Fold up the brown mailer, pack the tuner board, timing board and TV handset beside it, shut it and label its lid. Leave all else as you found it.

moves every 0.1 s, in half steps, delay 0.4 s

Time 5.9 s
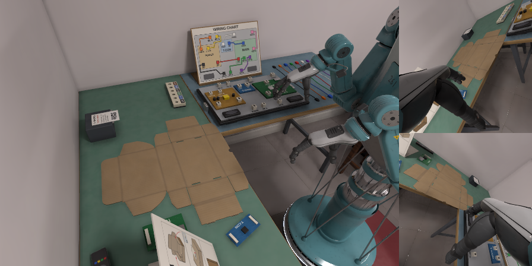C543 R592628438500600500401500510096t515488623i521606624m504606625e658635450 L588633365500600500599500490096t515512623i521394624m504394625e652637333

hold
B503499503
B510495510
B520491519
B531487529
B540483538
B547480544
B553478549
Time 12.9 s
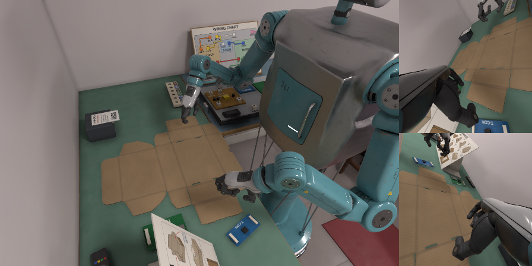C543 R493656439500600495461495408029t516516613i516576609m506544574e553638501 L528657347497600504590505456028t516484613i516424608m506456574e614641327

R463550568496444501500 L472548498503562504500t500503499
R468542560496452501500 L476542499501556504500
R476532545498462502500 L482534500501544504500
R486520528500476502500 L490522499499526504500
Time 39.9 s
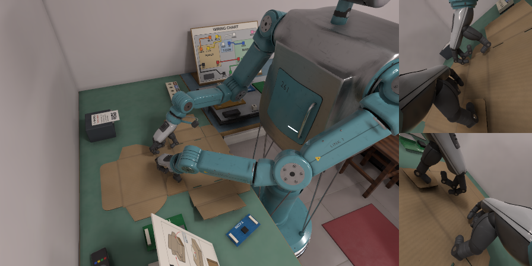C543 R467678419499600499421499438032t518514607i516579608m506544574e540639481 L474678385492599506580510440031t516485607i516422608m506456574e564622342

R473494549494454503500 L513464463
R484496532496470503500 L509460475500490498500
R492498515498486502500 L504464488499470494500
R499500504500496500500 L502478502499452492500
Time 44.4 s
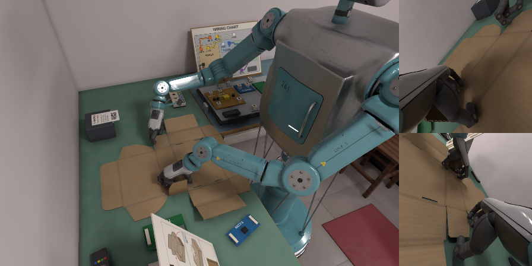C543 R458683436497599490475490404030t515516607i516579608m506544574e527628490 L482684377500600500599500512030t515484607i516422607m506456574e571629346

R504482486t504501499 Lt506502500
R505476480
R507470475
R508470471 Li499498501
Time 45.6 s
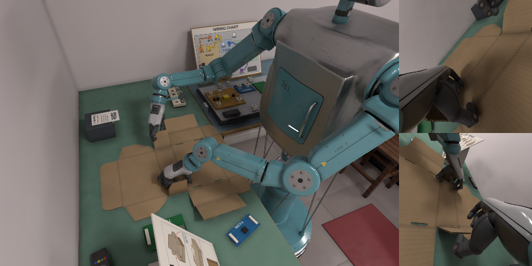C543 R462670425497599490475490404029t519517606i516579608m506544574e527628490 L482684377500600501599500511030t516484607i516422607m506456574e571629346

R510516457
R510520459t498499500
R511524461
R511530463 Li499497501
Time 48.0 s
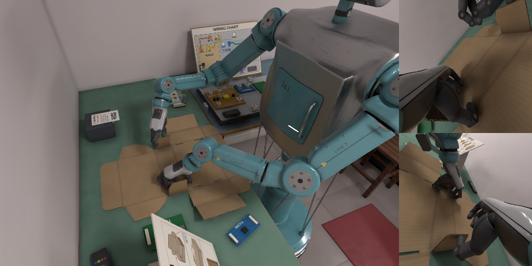C543 R467665417496599490473489404031t515515607i516579608m506544574e529630489 L482684377500600501599500512030t516484607i516421607m506456574e571629346

R609522502500522500500 L505486509498508500500
R611524503500522500500 L506482519500526502500t500501500
R609528502500520500500 L508486527500544502500t497499500i500501499
R607530502500520498500 L509492536500554500500
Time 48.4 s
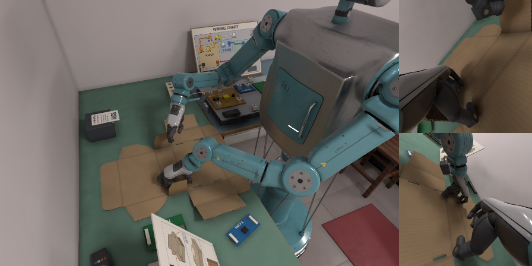C543 R486664418496599490460489409031t515515607i516579608m506544574e545636497 L482684377500600500599500512031t517485607i516421608m506456574e571630346

R604530504500520498500 L511496540500560500500
R604528504500520500500 L513498540502560500500
R593524502500518500500 L513498540502560498500
R571518499502514500500 L513498540500560498500
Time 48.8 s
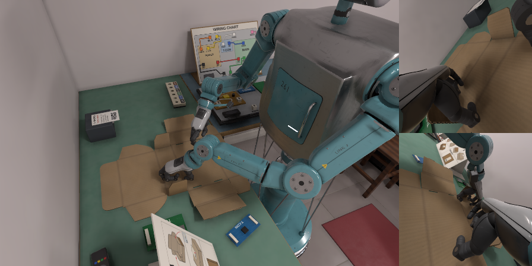C543 R509669419494599491446489417031t515515607i516579608m506544574e568640500 L483681381500600499599500489032t517485607i516421608m506456574e571629342

R544512500502510500500 L511498540500560500500
L511498542502562500500
R504502501 L511498542502562500500
L513500542500560500500e462464525
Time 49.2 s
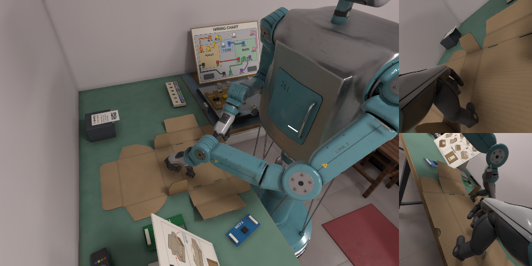C543 R530674419493599492435489425031t515515607i516579608m506544574e592638499 L486680390500600500585500448031t516485607i516421608m506456574e567624340

L511498536500554500500e460458525
L509498525500542500500e468464526
L506498517502526498500e481478522
L503500508500512498500
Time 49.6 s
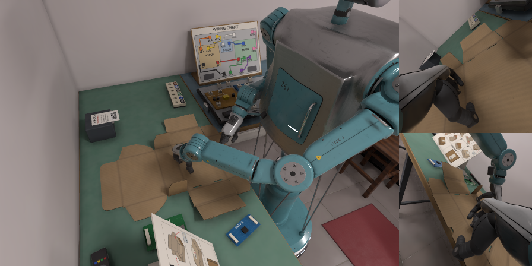C543 R533675419493599492432489427031t515515607i516579608m506544574e595637499 L489680399500600500554500416031t516485607i516421608m506456574e560619345

hold
L500500500500500500500
hold
hold
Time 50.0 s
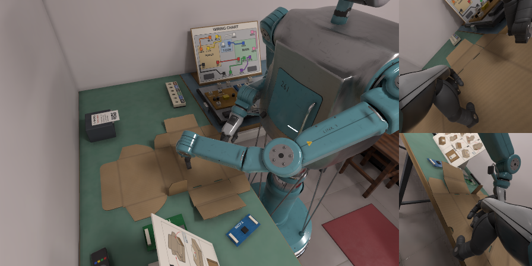C543 R533675419493599493432490427031t515515607i516579608m506544574e595637499 L490679404500600500530500405031t516485607i516421608m506456574e556613349

hold
R502502500
hold
hold
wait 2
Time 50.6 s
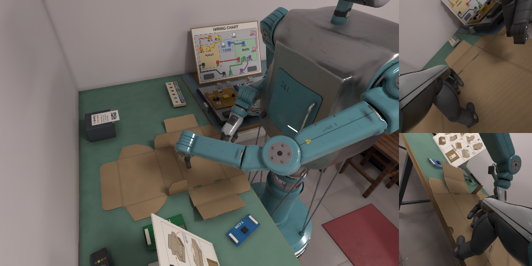C543 R533675419493599493432490427031t515515607i516579608m506544574e595637499 L490679404500600500530500404031t516485607i516421608m506456574e556613349

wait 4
R500518500 L500514500
R500534500 L502528500e498498512
R498538500 L502530500e496496512
R498532500 L500522500e497496510
R498526500 L500520500e498500512
R498522500 L502526500e500504514
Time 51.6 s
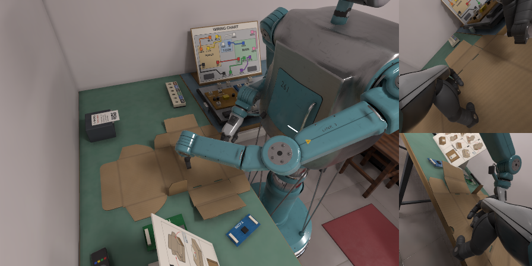C543 R534678419493599493432490427031t515515607i516579608m506544574e596637499 L490681404500600500530500404031t516485607i516421608m506456574e555613351

R494514499 L502526500t499500500e502506512
R494506499 Le505508509
R490506499 Lt498500500
R488506498
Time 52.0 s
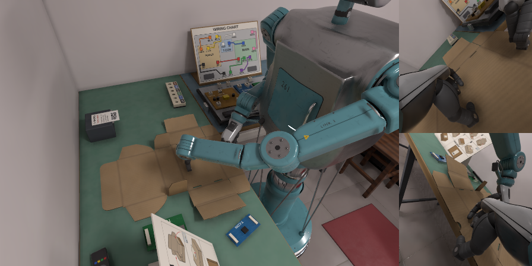C543 R534684419493599493432490427031t515515607i516579608m506544574e595637499 L490684404500600500530500405030t517484607i516421607m506456574e554612352

R486504498 Li500500501
R486504498i499503502
Lt497500500
R492502499t500501500i499504502 Li500500501
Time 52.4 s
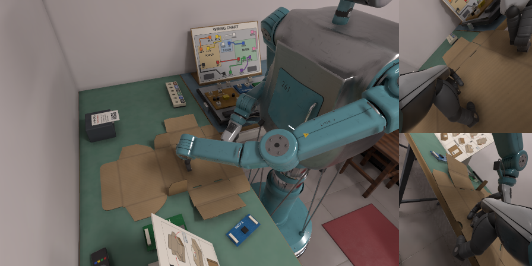C543 R533685419492599492432489427030t515515607i516576607m506544574e594638498 L490684404500600499530499405030t517485607i516421607m506456574e554611352

R492500499
R494494499i499504502
R494490499
R492488499i500501500 L504526499t496499500
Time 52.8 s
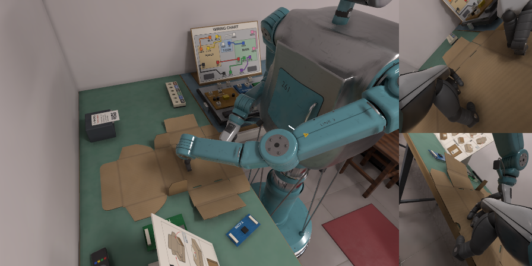C543 R531685418492599492432489427030t516515607i516577607m506544574e593639498 L490684404500600499530499405031t517485607i516422607m506456574e554611352

R494492499i500498499
hold
R494498499t498502499
hold
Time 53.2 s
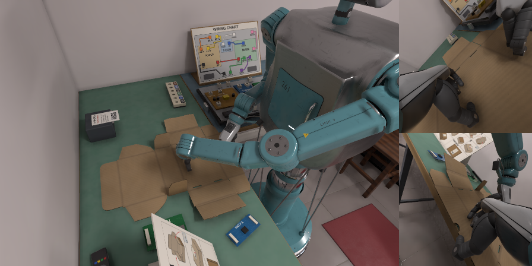C543 R531683418493599493432489427032t517515608i515581609m506544574e593639498 L490684404500600499530499405031t517485607i516422607m506456574e554612352

Rt498502498 Lt495499500
R492496499
R490490499
R486482496
R482474496t497502498
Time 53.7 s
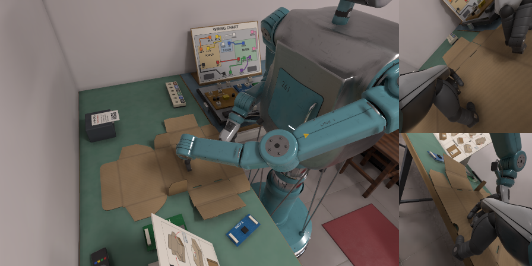C543 R531683418493599493432490427031t517515608i516579608m506544574e593639498 L490684404500600499530499405030t517485607i516422607m506456574e554612352

R479468493 Li500499502
R475464493
R469464490 Lt498501501
R463466487
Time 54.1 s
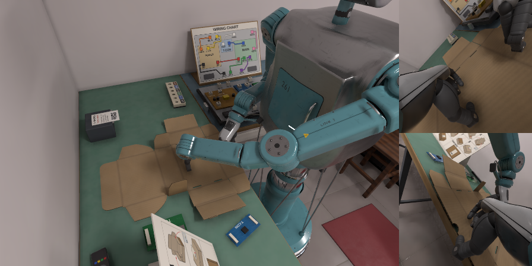C543 R530681418493599493432490427031t516515607i516579608m506544574e592639497 L490684404500600499530499405030t515484607i516422607m506456574e554612352

R459472486500496500500 Lt499501501
R456478482500490500500t497503498
R452488479500484502500 Lt501501501
R451500477500480502500 Lt501502501
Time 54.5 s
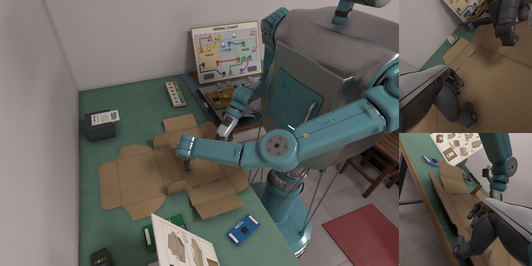C543 R527674417493599493432490427031t516515607i516579608m506544574e587641495 L490684404499600500530500405029t514484607i516422607m506456574e554612352

R453514477500476500500
R457512476498468500500 Lt502502501
R461510479498458500500e418488507 Lt502502501
R462512479498448500500t499500499e410482508 Lt503502501
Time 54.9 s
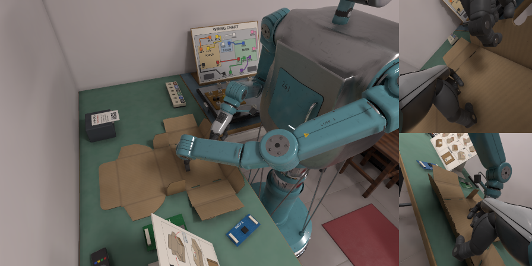C543 R520668414493599492438490422030t516516607i516579608m506544574e575644492 L490684404499600500530500405029t513484607i516422607m506456574e554612352

R464516479498440500500e407476504
R466522479500438500500t499499500 Lt504502501i499498502
R470524484498448500500
R477526491498468500500t499498500 Li499497501
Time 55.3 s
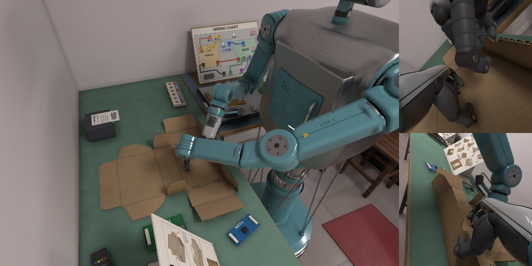C543 R512671409496600491460490409029t515517606i516579608m506544574e558642494 L489684404499600500530500405030t514484607i516422608m506456574e554612352

R479526493500484500500 Lt505502500
R480530495t495500500
R484530496
Lt506503501
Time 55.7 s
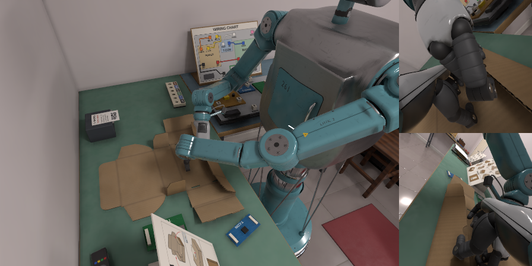C543 R507674405500599490497490401030t518516607i516579608m506544574e544637492 L489684404499600500529500404030t514484607i516422608m506456574e554611353

R490522499t491500500 Lt507503501
R498512500
R507500505496512499500t490500500 Lt508503501i499497502
R515486512496540501500t489501499
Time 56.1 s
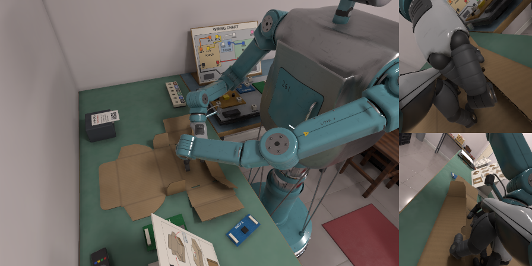C543 R506675405500600491501491400031t522515607i516579608m506544574e542637491 L489684404499600500529500404030t514484607i516422607m506456574e554611353

R524478519498562502500e586524518
R533480525498572500500e613530503 Lt507503500
R533486527498566500500
R531492524500548500500
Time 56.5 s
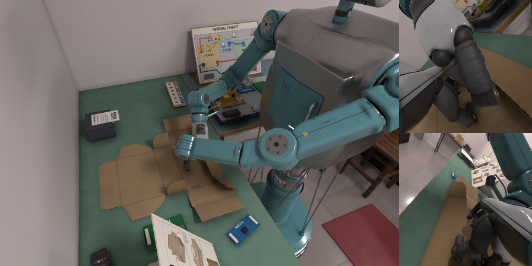C543 R508674405500600491493491401030t516516607i516579608m506544574e547639493 L489684404499600500529500404030t515484607i516422607m506456574e554611353

R529496524500532500500t500499500
R529498522500526500500t501499500
R522492531500518500500t505499501 Li499497501
R506480547t506500501
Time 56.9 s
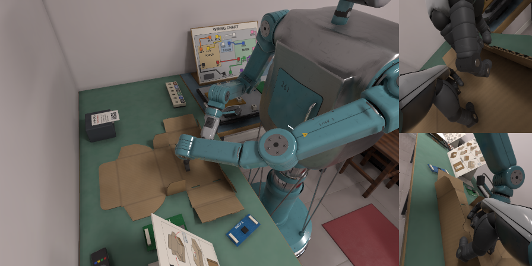C543 R514670410495599491449489415030t509516606i516579608m506544574e568643493 L489684404499600500529500404030t515484607i516422608m506456574e554611353

R490470561500502500500t505500500 Lt507504500
R481462568
R482464562 Lt506504501
R483474548
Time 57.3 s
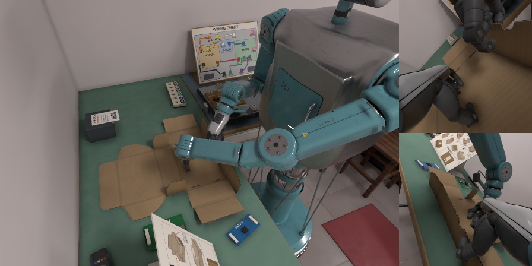C543 R520668417493599492436489424031t512515607i516579608m506544574e578642497 L489684404499600500529500404030t515484607i516421608m506456574e554611353

R488486531
hold
Lt506504501
hold
